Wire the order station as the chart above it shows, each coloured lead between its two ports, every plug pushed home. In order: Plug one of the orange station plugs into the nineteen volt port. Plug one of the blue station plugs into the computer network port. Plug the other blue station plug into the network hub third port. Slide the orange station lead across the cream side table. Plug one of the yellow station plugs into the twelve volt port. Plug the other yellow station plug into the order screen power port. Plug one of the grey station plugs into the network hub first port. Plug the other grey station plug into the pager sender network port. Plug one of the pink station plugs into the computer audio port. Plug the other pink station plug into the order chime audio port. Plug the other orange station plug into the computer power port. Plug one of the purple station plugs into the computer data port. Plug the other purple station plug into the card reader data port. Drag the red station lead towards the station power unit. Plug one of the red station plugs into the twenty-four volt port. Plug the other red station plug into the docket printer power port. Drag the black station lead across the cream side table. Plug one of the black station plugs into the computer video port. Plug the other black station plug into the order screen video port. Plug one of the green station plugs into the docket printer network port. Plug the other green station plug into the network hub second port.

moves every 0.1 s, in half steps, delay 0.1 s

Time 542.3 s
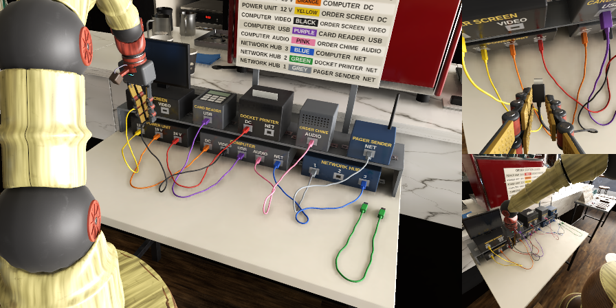C531 R439632525509599515588499453019e438509420

R511522581504484501500
R519526565503490500500
R520518545
R514506530
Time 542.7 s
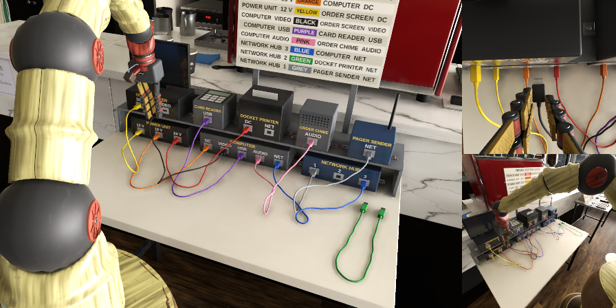C531 R441637541507598516593500463019e440522432

R505496512
hold
R500496497
hold
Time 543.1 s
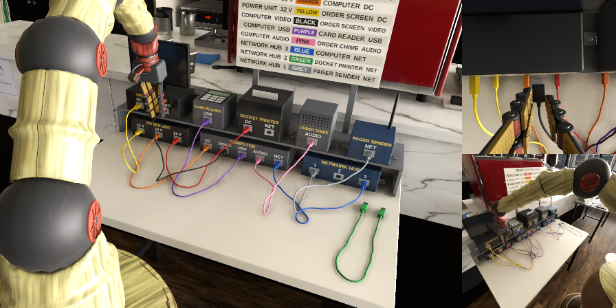C531 R443637544507598517593500463019e440525435

R501496498
R503496503
R503494505
R504494508
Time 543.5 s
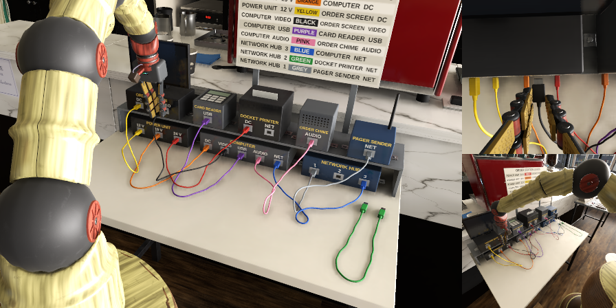C531 R443637545507598517593500463019e441525435

R505494509
R505496509
R505496509
R505496512
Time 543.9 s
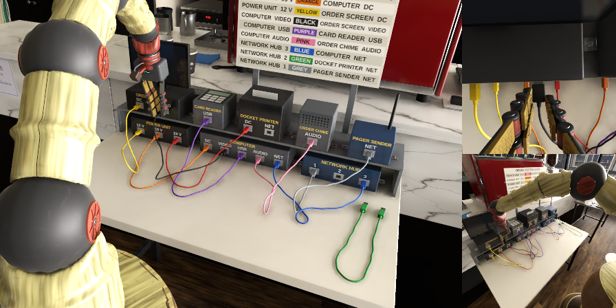C531 R443637546506598516593500463019e441527437

R509496515
R507496516
R507496514
R505496509
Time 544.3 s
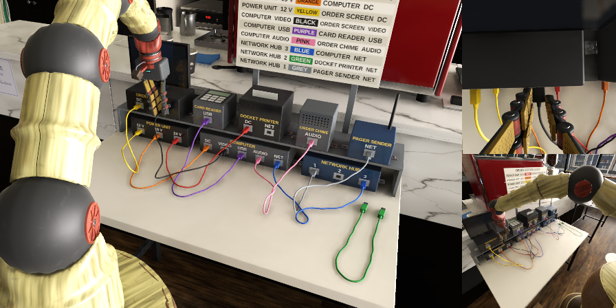C531 R444637548506599515593500463019e441530439

hold
R503496503
R500496497
R501496496
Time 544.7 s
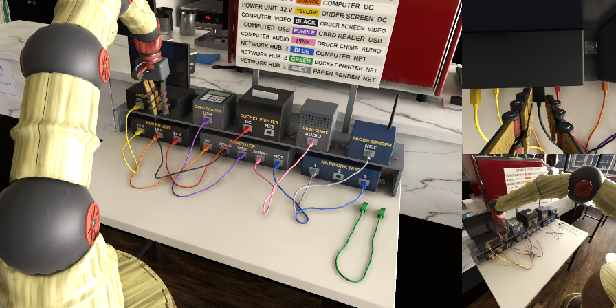C531 R444637548506598516593500463019e441530439

hold
hold
R501496496502500501511
hold
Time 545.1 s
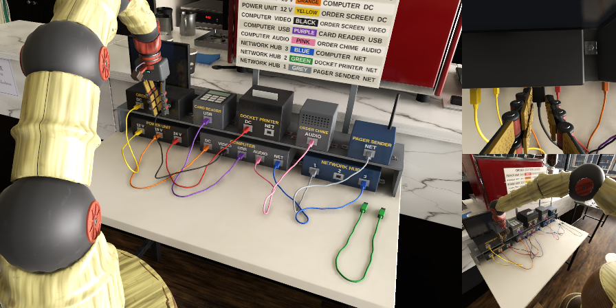C531 R444637548506598517593500464019e441528438

hold
hold
R500494497
hold
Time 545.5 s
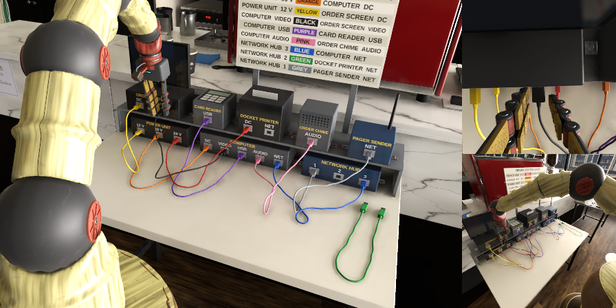C531 R444637548506598517593501464030e441528437

R501486493
R503470487
R519458474
R546456457
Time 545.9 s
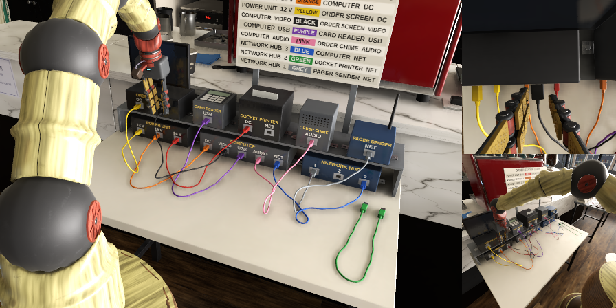C531 R444634547506598518593501464030e441526436

R575468447500502500493
R591480446
R598494444498502499500
R600498445
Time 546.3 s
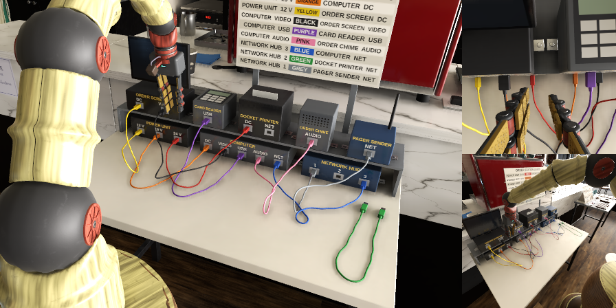C531 R460629536506598518593501463030e447517429

R598496444498502499500
R598496444
R600494442498502499500
R601496444
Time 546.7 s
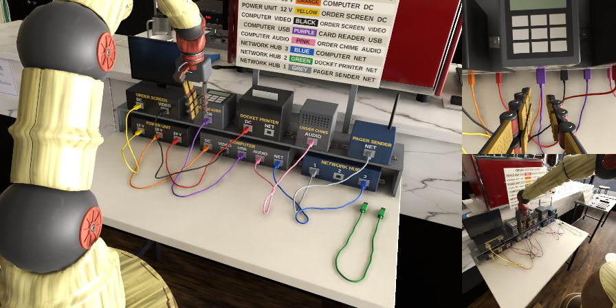C531 R480629526506598518592501462023e456512422

R600498445500504500500
R600498445
R600496442
R601494444500502497500
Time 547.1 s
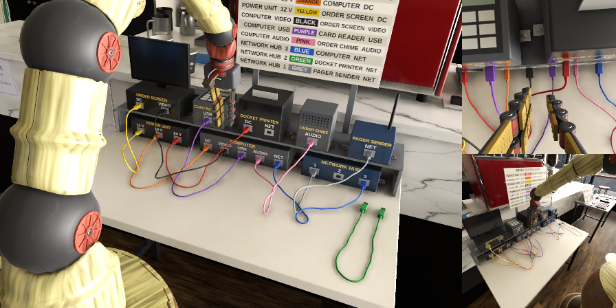C531 R498630516506598518592501460023e465509416

R598496444498504499500
R598496444498504499500
R600496445
R601496444500504497500
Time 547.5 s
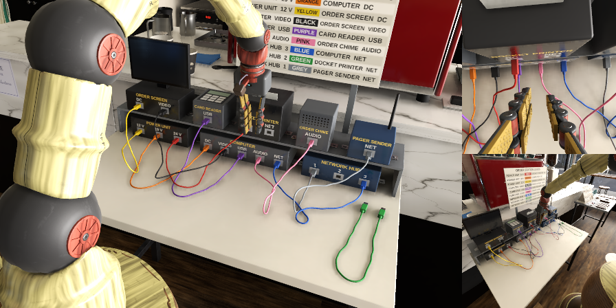C531 R521629504507598517591501459023e474508410

R600496445
R598496444500504500500
R598498444
R601498444
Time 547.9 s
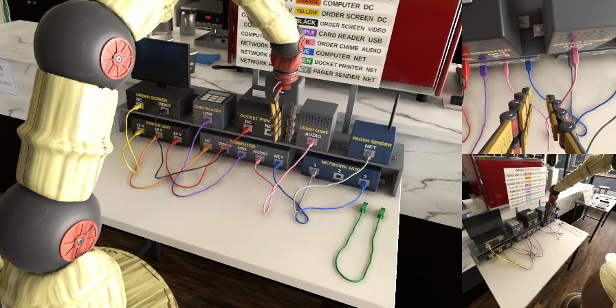C531 R539629494507598517590501457023e483508406

R600496445500502497500
R600496445500504497500
R598496444
R600496442500504500500
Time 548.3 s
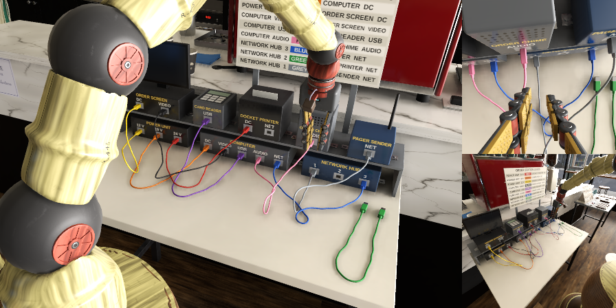C531 R562629482508598517589501455023e493510402

R601496444
R601496444
R598500444500502497500
R597504445
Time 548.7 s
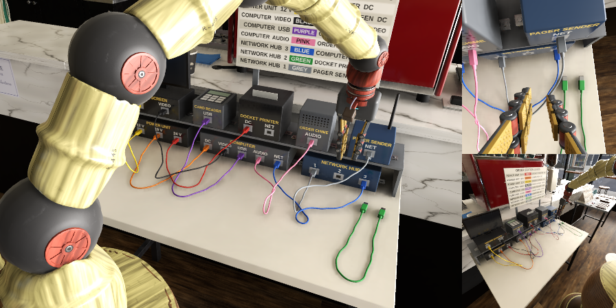C531 R580629472507598517589502454023e503514398

R582526454500502497500
R562556466
R535586480498502499500
R512602492
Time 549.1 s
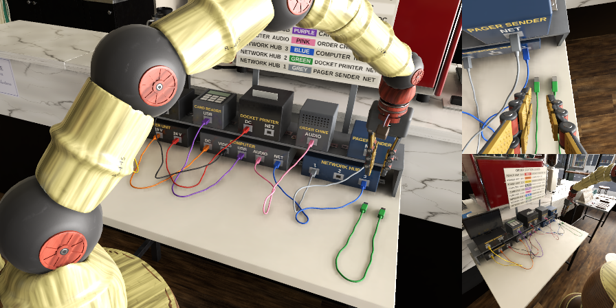C531 R598637462508598517588501453023e513522395

R500604497501502498500
R496598499501502498500
R496578499
R494558501
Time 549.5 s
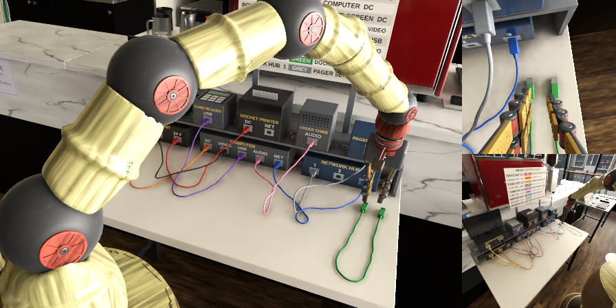C531 R599658462508598517588501452023e519533398

R493530502
R488510505
R484498507
R484496507
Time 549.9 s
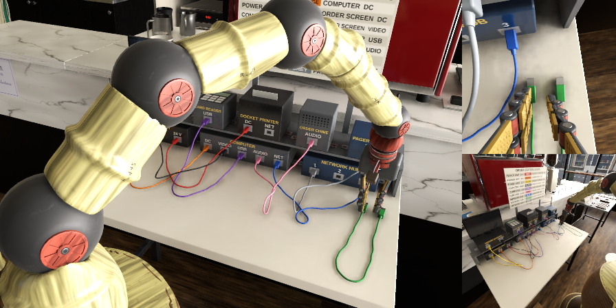C531 R598665463508598517588501452023e521537400

R489496504
hold
hold
hold
hold
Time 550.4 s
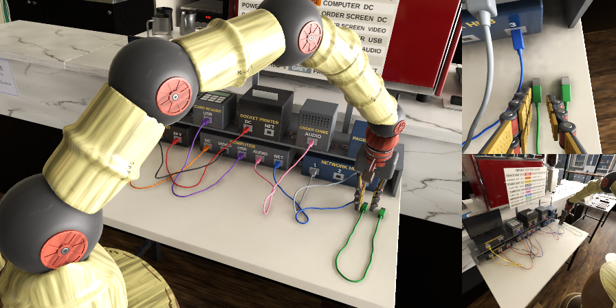C531 R596664464509598517588501452023e519536401

hold
R496496499
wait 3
R496502499
R494508498
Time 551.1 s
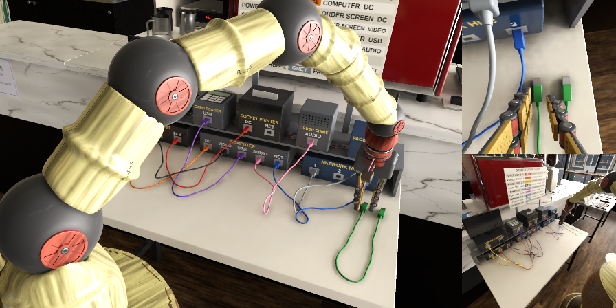C531 R596664464509598517588501452023e519536401

R494514498
R497512497
R498506499
hold
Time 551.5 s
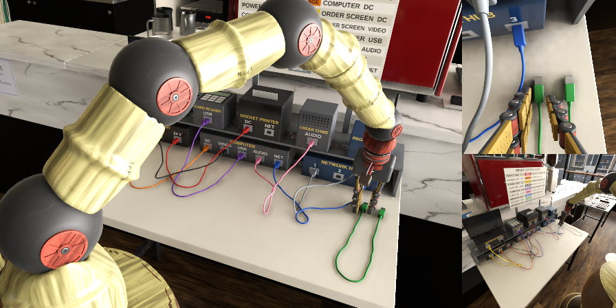C531 R595667463508598517588501452023e520537401

hold
R498496499500500500477
hold
hold
hold
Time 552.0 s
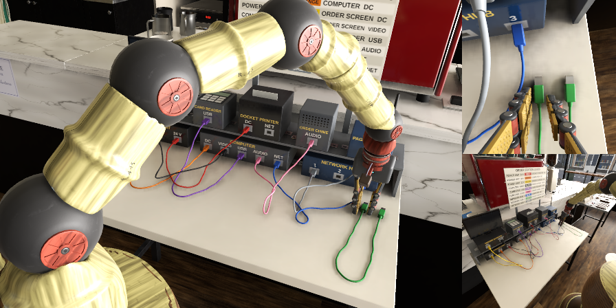C531 R595668464508598517588501452023e520538401

hold
R498498499
hold
hold
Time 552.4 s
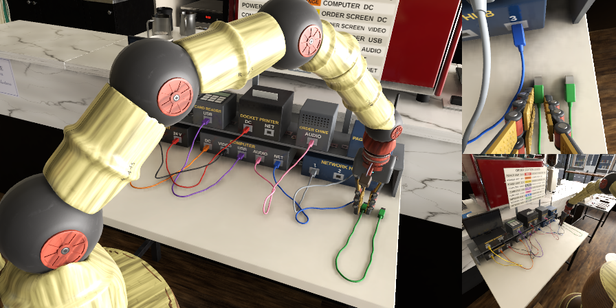C531 R595668464508598517588501452014e520538401

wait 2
R499480492
R497460485
R498430475
R494412466500498500500
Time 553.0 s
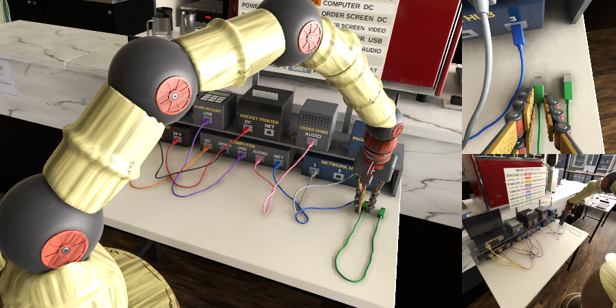C531 R596665462509598517588501452014e519535400

R491398461
R483396460
R463404469499498502500
R438416480499496502500
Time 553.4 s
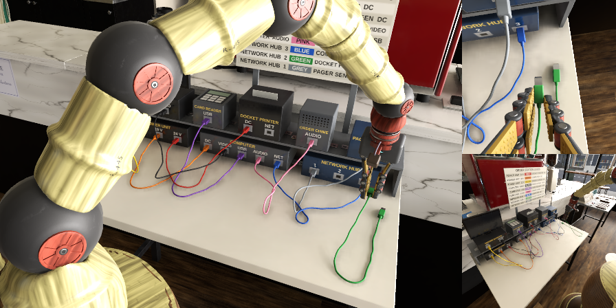C531 R593646455509598518588500453014e513521393

R413438493499496502500
R397458503499496502500
R390474508499496502500
R389478512499496502500
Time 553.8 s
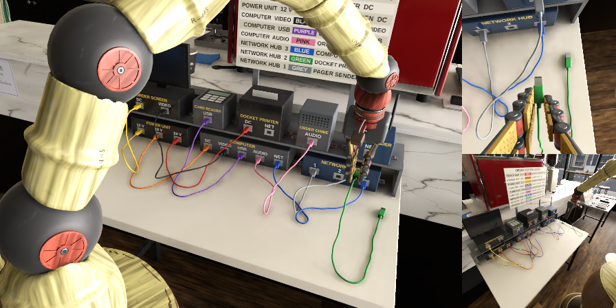C531 R578633453509598518589500455014e500508388

R389478512499496502500
R391480516499494502500
R395482530
R402488546500496503500
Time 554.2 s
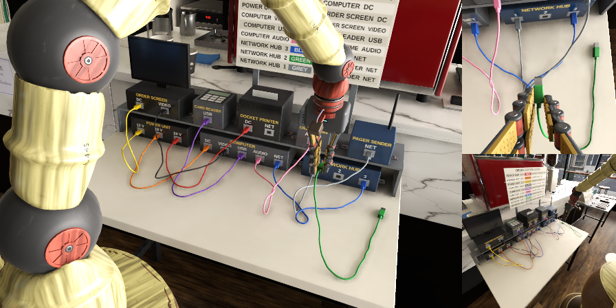C531 R556629456509598517590499457014e487500386

R415494565500496503500
R428500581
R440504591502496501500
R449506596502496501500
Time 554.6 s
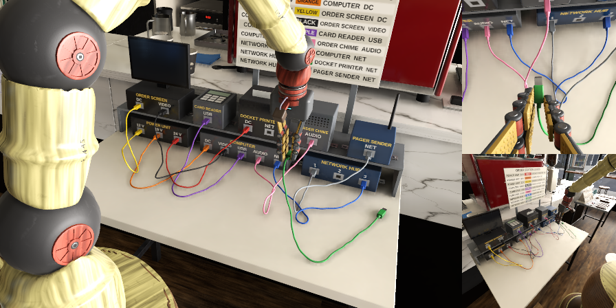C531 R540628467508598517591500459014e479499391

R454506597502496501500
R455508598502496501500
R463516592
R474524582503498500500
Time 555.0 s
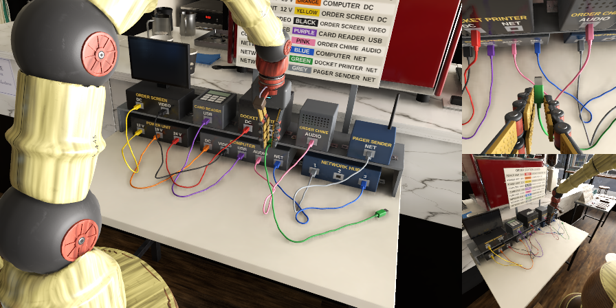C531 R528630489507598516592500462014e477504402

R494528570
R511526559
R520516542
R517504527
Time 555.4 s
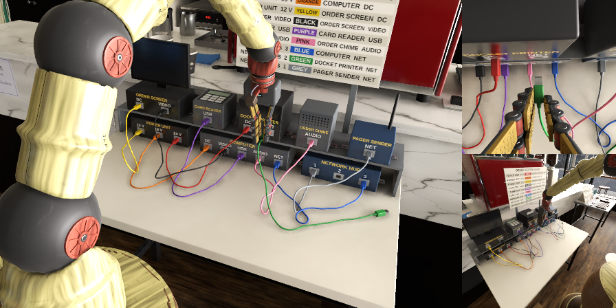C531 R526636505506598516593500463014e479513413

R508494512
hold
R500496497
hold
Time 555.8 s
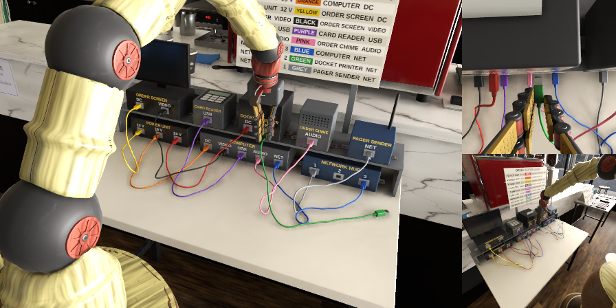C531 R528637509507598517593500463014e480515416

hold
hold
hold
R503494497
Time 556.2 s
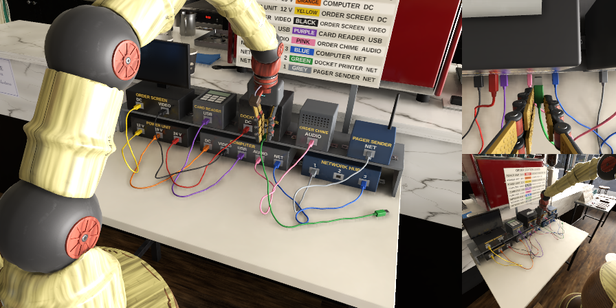C531 R528638509507598517593500463014e480515416

hold
R501496496
hold
hold
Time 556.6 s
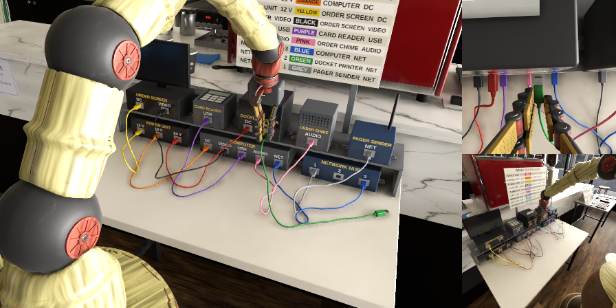C531 R528637509507598517593500463014e480515416

hold
R503496503
R505496507
R505496509
R504496511
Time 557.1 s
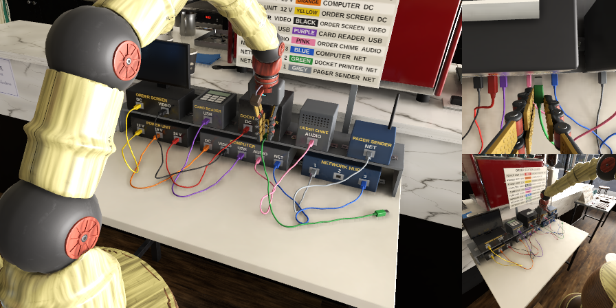C531 R529637510507598517593500463014e481516416

R505496512
R509496515
R510496516
R510496516
